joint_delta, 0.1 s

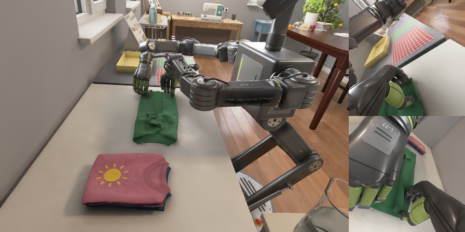R joints 74 59 -69 93 106 -68 -42, 494 -244 18, 0 0 -100, 33 94 0, 33, tips 15 22 124, 21 71 126, 4 71 126, -13 71 121, -28 74 109. L joints 86 -4 -88 85 89 -54 -5, 365 -221 18, 0 -2 -100, 4 100 -2, 33, tips 15 -22 124, 21 -71 126, 4 -71 126, -13 -71 122, -27 -74 109. Torso joints 300. Base. Camera 607 760 495, -23 -82 -52, -97 22 7

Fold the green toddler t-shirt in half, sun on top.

R497498498498499502499489t500505500i500493500m500494500r500495500l500495500 L497503497501499500498490t500495500i500506500m500506500r500506500l500504500 B500500500
